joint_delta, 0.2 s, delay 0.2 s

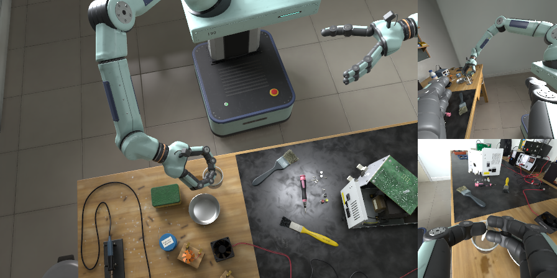R joints 35 52 14 75 18 61 -43, 734 -310 85, 36 74 -57, 90 -44 0, 0, tips 0 -13 158, 15 8 159, -15 8 160. L joints 11 29 -9 106 27 98 -86, 535 136 288, -2 -97 -23, -99 5 -11, 152, tips 0 92 177, 15 -91 178, -15 -91 178. Torso joints 480. Camera 1094 -330 1180, -40 3 -91, 24 97 -7

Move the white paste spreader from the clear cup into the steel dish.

R490483495505496502513500t500503498i500497499m500497498 L501500500500500500499500
